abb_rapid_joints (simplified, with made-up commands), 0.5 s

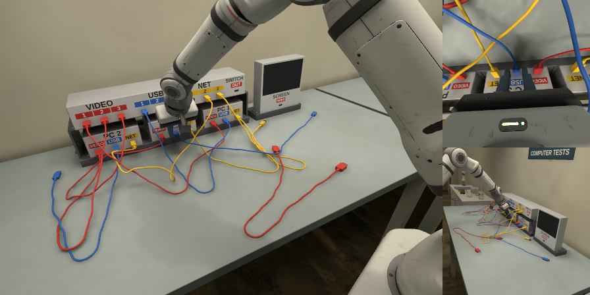R joints -8 38 91 -31 25 49, 756 45 56, 51 -15 -85, 27 96 -1, 25. Torso joints 404. Camera 141 381 412, 65 -55 -53, -67 -74 -5
MoveAbsJ [-7.7,37.8,90.9,-30.9,24.8,48.6], v10, fine, tool0;
g_MoveTo 24.8;
Set_torso [404.5];

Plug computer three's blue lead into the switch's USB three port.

MoveAbsJ [-8.5,28.3,99.1,-31.9,27.1,51.8], v150, fine, tool0;
